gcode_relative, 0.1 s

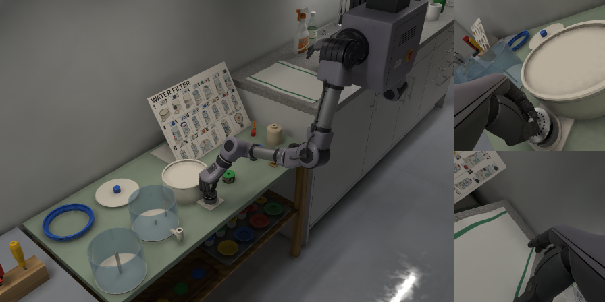R 443 -351 315, 19 -25 -95, 98 7 18, 96, tips 15 -12 123, 26 105 124, 5 106 125, -16 106 122, -40 102 103. L 395 499 64, 0 -1 -100, -50 -87 1, 4, tips 14 -36 124, 21 -55 126, 5 -55 126, -11 -49 122, -29 -50 109. Base. Camera -629 1502 1245, 56 -60 -57, -75 -66 -3

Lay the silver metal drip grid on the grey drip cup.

T2 G91 G1 X0.7 Y-1.3 Z-3.9 A0.0 B0.0 C0.0 S0.0
